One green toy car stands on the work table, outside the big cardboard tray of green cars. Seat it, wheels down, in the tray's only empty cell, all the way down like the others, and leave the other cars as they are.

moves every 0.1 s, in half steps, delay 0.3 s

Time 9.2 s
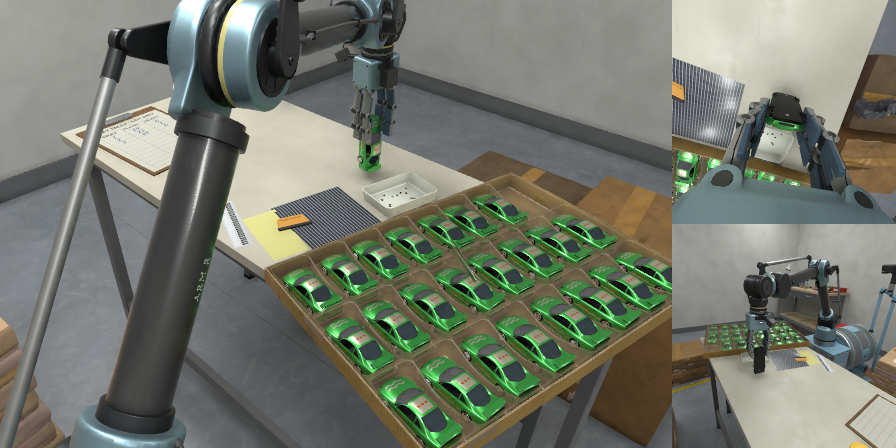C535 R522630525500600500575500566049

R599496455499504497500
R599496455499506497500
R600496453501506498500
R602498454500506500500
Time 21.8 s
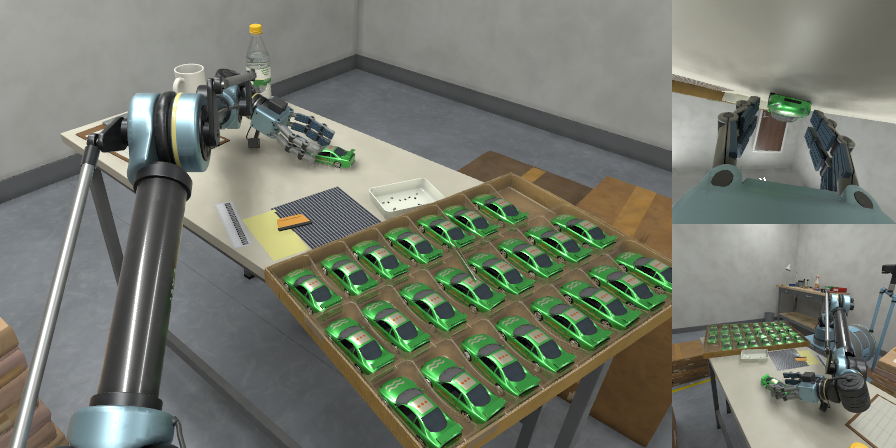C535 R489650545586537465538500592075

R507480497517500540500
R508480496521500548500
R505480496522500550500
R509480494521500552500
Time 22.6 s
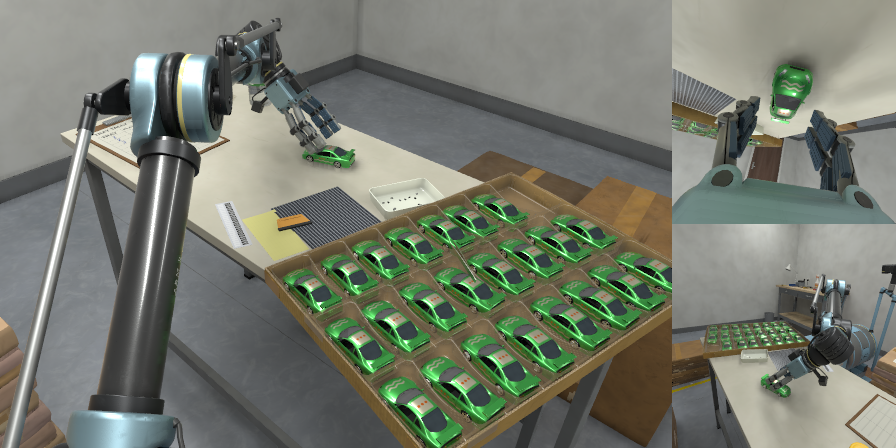C535 R492643544559577475539501592075

R512484493521498548500
R512486493519500541500
R510486495514500533500
R509490497509500523500
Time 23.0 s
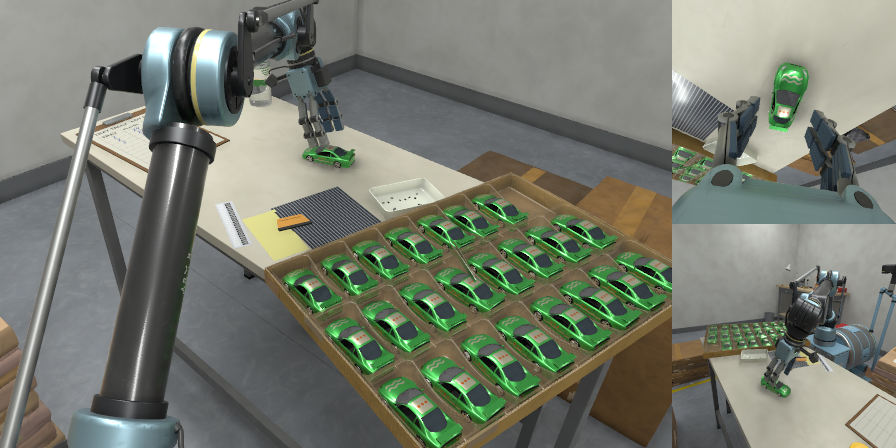C535 R494640543527596488539501592075

R505492496507500514500
hold
hold
hold
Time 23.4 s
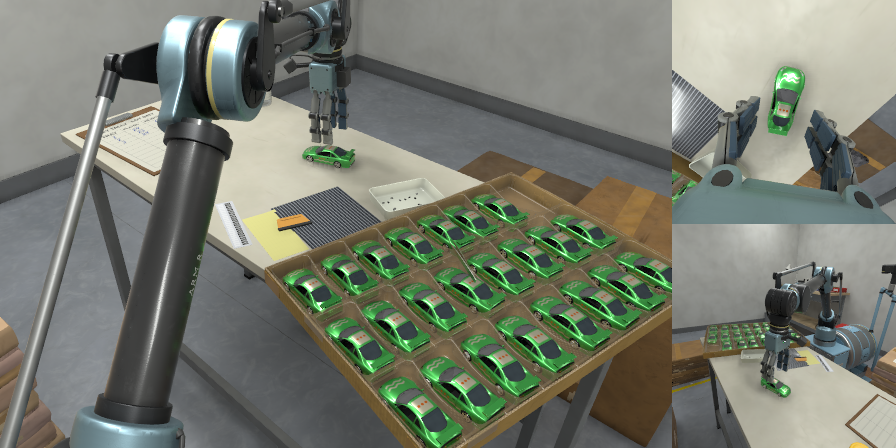C535 R497638543503600498538501592075

hold
hold
R496506499
R493516500
R493532500
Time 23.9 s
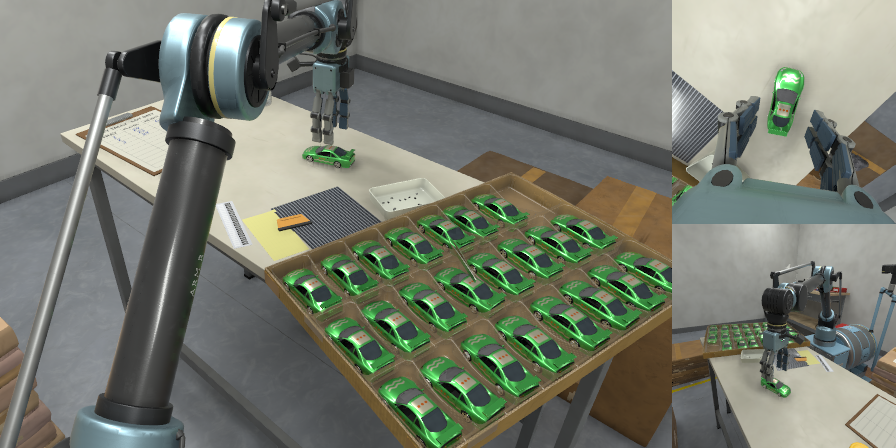C535 R497638542500600500538500592075

R493540500
R496538499
R496530499
R498518499
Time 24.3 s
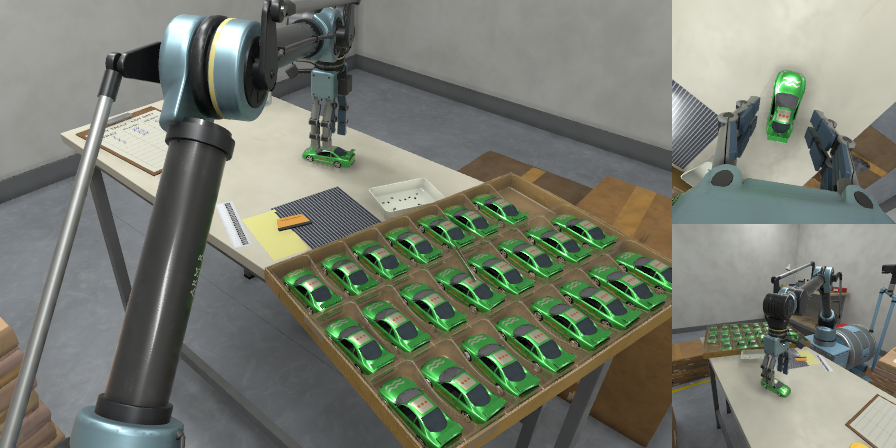C535 R496643543500600500538500592075

R498510499
hold
R500500500
R498498499501500498466
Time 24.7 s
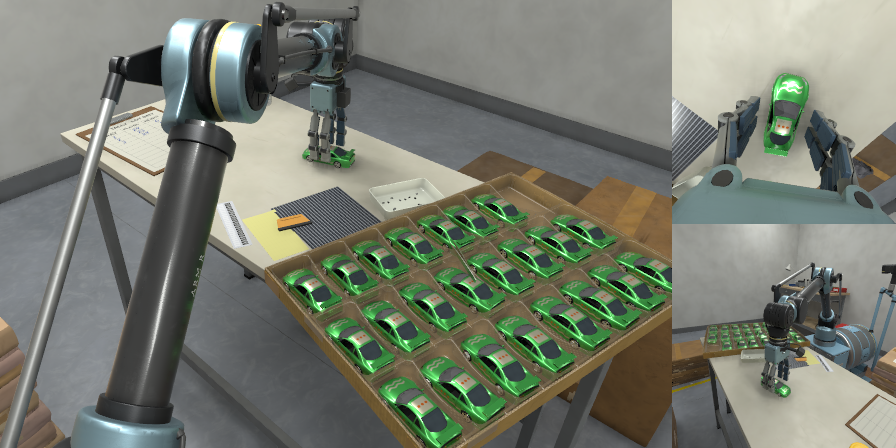C535 R495649543500600500538500592075

hold
hold
hold
hold
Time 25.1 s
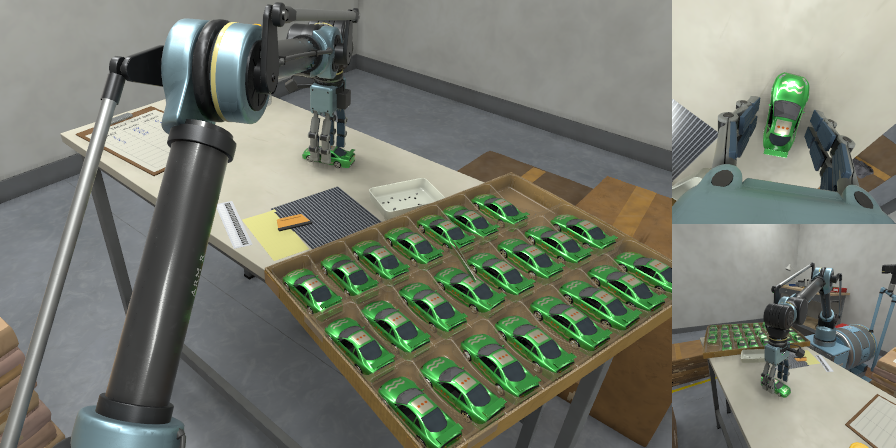C535 R495650543500600500538500592075

hold
hold
hold
hold
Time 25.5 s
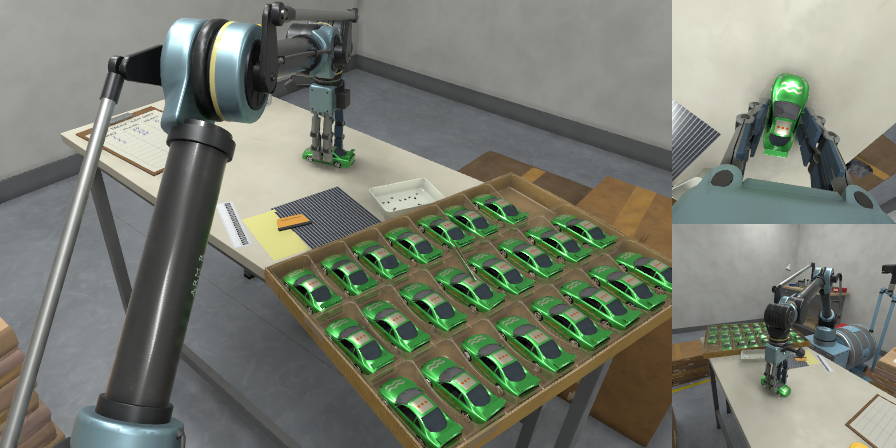C535 R495650543500600500538500592050

hold
R500492500
R501484498
R501472498
R502464497502500501500
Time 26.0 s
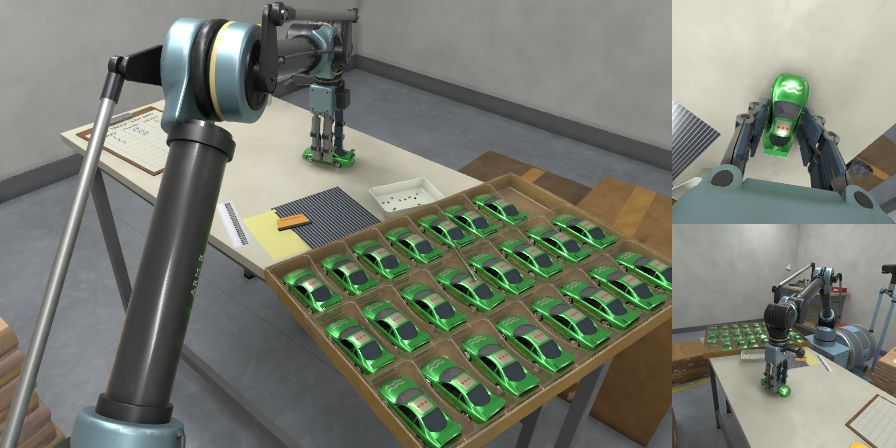C535 R495650543500600500538500592050

R503458495
R506458494
R505466496
R502478497
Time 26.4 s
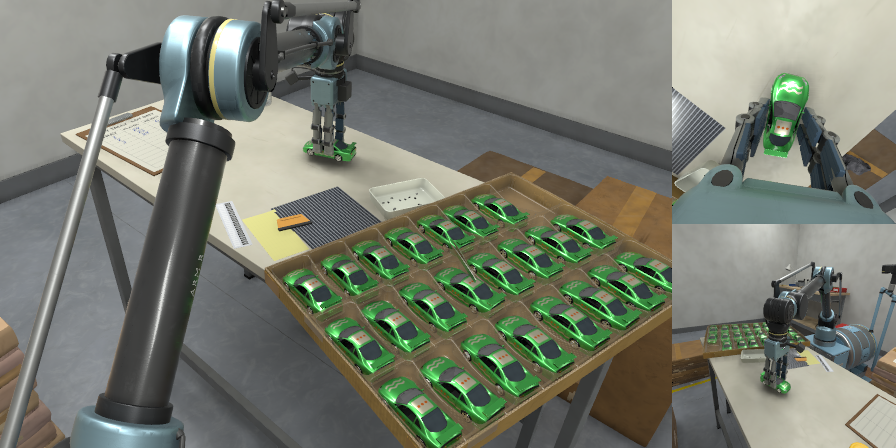C535 R496644542500600500538500592050

R499488497
hold
hold
hold
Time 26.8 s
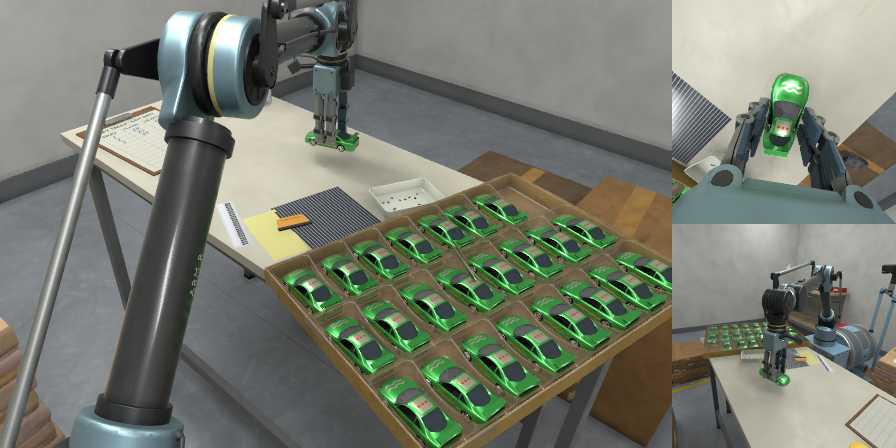C535 R497638542500600501538500592050

hold
R499488497
R502476497
R512456493500502500500
R525442488500506500500
R548436474500510500500
R573440462500512500500
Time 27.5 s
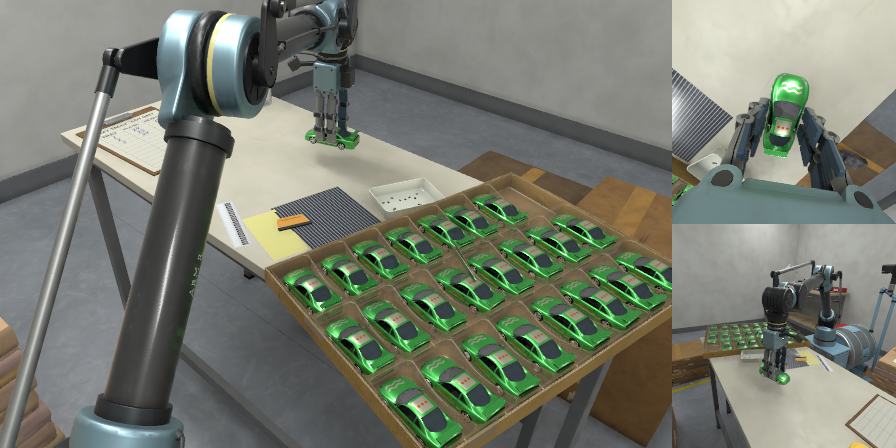C535 R497637541500600501538500592050

R590452454500514500500
R595466450500516500500
R598480449500516500500
R601488449498516499500
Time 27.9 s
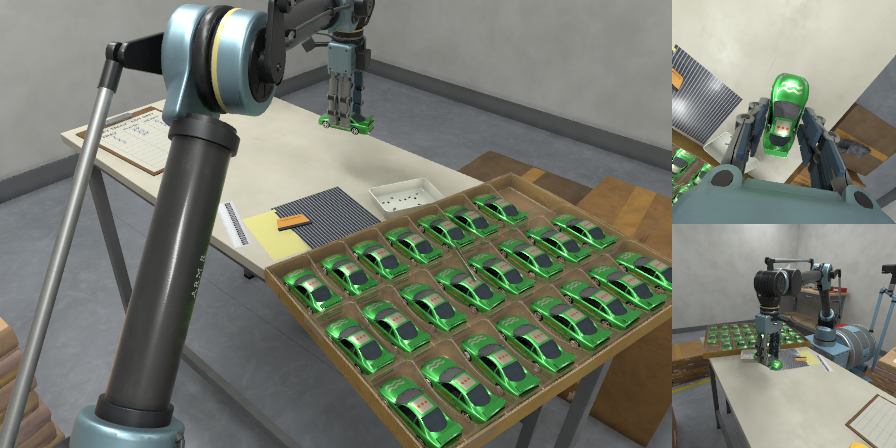C535 R507625537500600500544500590050

R601492449498516499500
R601494449498516499500
R601496449501516498500
R601498449501516498500
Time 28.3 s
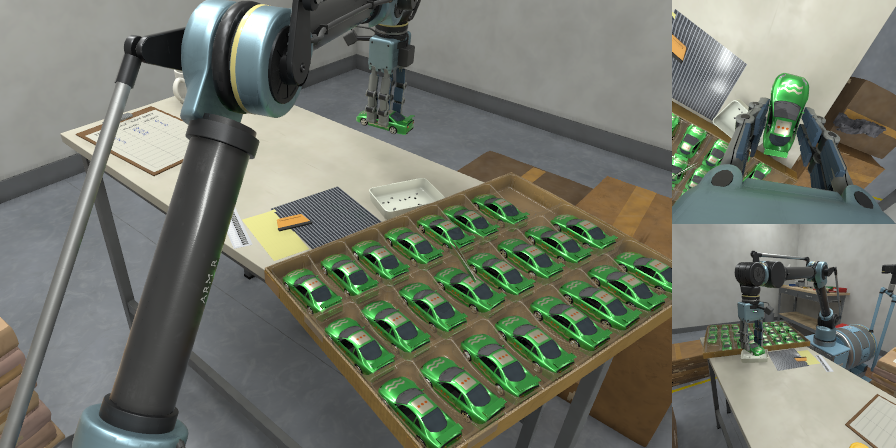C535 R528620527499600500554500584050

R599498448498516499500
R599498450498516499500
R599500450498516499500
R601504449501516498500
